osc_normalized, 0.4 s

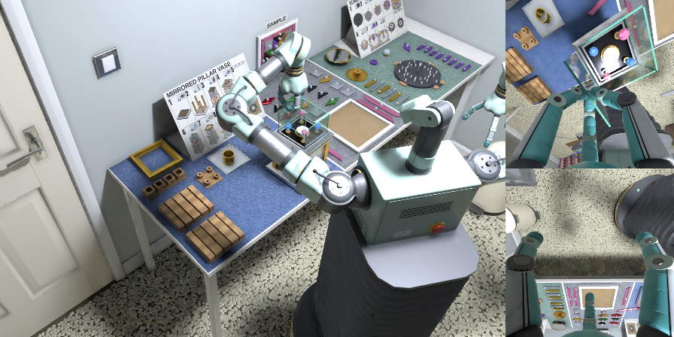R 304 -452 254, 0 0 -100, 0 100 0, 142, tips 0 -82 147, 71 41 147, -71 41 147. L 451 224 339, 3 -3 -100, 55 -83 4, 0, tips 0 10 146, 6 -4 146, -6 -4 145. Base. Camera -705 610 1329, 67 -15 -73, -21 -98 1

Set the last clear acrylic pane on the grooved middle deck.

[0.000, 0.000, 0.000, 0.000, 0.000, 0.000, -1.00, 0.000, 0.000, 0.000, 0.000, 0.000, 0.000, 0.000, 0.000, 0.000, 0.019, -0.016, -0.198, -0.010, 0.005, 0.013, 1.00, 0.000, 0.000, 0.000, 0.000, 0.000, 0.000, 0.000, 0.000, 0.000, 0.000, 0.000, 0.000]
